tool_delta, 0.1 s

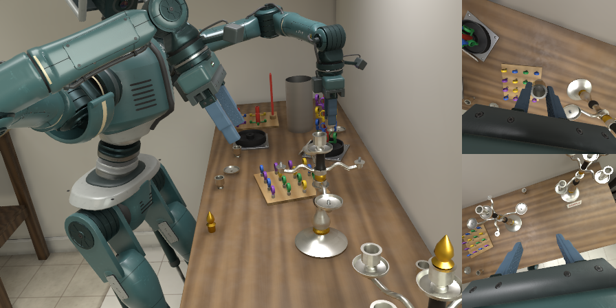R -20 256 676, 43 90 -5, -11 0 -99, 68. L 225 410 1079, 1 100 1, 2 1 -100, 28. Base. Camera 1439, -4 41 91, 100 10 0

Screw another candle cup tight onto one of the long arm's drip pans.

R500500500 L476532476500500482473
